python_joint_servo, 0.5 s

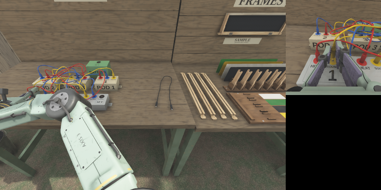R joints -33 99 -112 67 29 -91 -75, 754 573 90, 98 1 -18, 1 -100 4, 11. Torso joints 612. Base. Head 0 40. Camera 241 0 501, 77 0 -64, 0 -100 0
arm.servo_j([-0.571, 1.732, -1.960, 1.163, 0.508, -1.595, -1.316])
arm.gripper.move(0.011)
torso.move(0.612)
base.move(0.000, 0.000, 0.000)
head.move(0.000, 0.700)

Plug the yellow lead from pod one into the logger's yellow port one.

arm.servo_j([-0.575, 1.716, -1.966, 1.155, 0.499, -1.592, -1.308])
arm.gripper.move(0.000)
